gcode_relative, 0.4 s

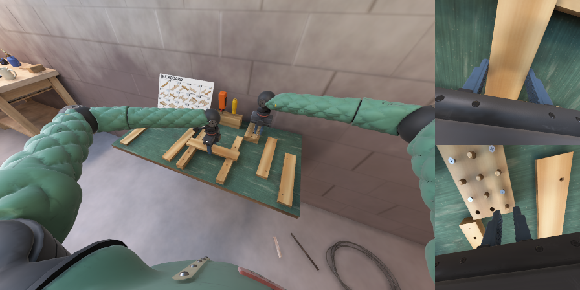R 834 -102 80, 0 0 -100, -22 -98 0, 19. L 691 148 41, 1 0 -100, 98 -22 1, 58. Base. Head 11 45. Camera 141 15 647, 69 13 -72, 18 -98 0

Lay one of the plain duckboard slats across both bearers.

T1 G91 G1 X0.7 Y1.7 Z-21.8
T2 G91 G1 X3.6 Y-1.0 Z13.0 A-0.2 B0.3 C0.1 S72.3
